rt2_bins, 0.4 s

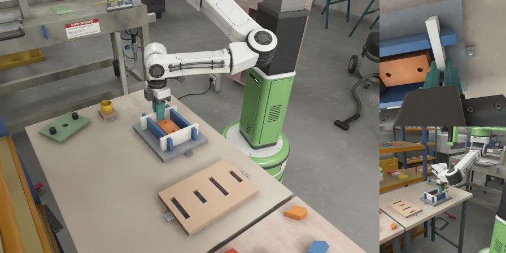R 509 220 55, 1 0 -100, 29 -96 0, 11. Base. Camera 691 1096 681, -26 -75 -61, -95 32 1

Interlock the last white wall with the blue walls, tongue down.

0 128 127 135 128 127 128 194 128 128 128
